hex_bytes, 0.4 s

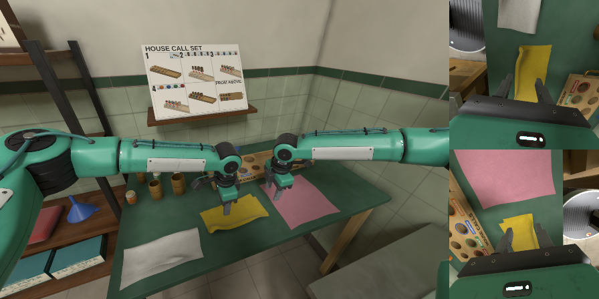R 181 482 465, -4 100 9, 28 10 -95, 50. L -2 480 402, -3 100 7, -29 -8 95, 50. Base. Head -15 32. Camera 1427, 0 53 85, 100 0 0

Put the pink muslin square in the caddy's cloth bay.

8327BF7727337F88038C27C38317708DB8008048BD800800800800800
